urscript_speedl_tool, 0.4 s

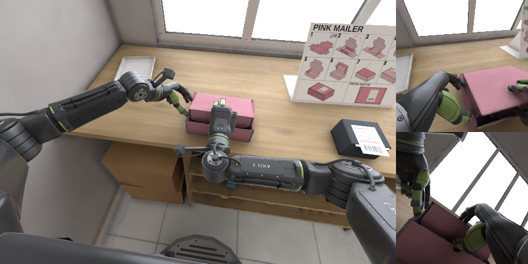R 70 469 428, 14 64 75, 12 -77 63, 38, tips 15 20 124, 24 73 126, 6 73 125, -10 42 58, -22 41 53. L -41 490 491, 57 82 -10, -10 -5 -99, 61, tips 18 -8 124, 24 -84 125, 6 -84 125, -10 -40 65, -22 -39 59. Base. Head 8 53. Camera 1373, 0 80 60, 100 0 0

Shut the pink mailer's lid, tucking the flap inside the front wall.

speedl(in_tool([-0.002, -0.012, -0.011, 0.45, -0.01, -0.02]), a=5) # right
rq_move(127) # right
set_thumb([0.000, -0.012, 0.003]) # right
set_index([0.001, 0.017, 0.001]) # right
set_middle([0.000, 0.016, 0.001]) # right
set_ring([0.000, -0.006, 0.006]) # right
set_little([-0.001, -0.003, 0.005]) # right
speedl(in_tool([0.000, 0.000, -0.003, 0.00, 0.00, 0.00]), a=5) # left
rq_move(98) # left
set_thumb([0.000, 0.000, 0.000]) # left
set_index([0.000, 0.000, 0.000]) # left
set_middle([0.000, 0.000, 0.000]) # left
set_ring([0.000, 0.000, 0.000]) # left
set_little([0.000, 0.000, 0.000]) # left
set_base([0.000, 0.000, 0.000])
set_head([0.00, 0.00])
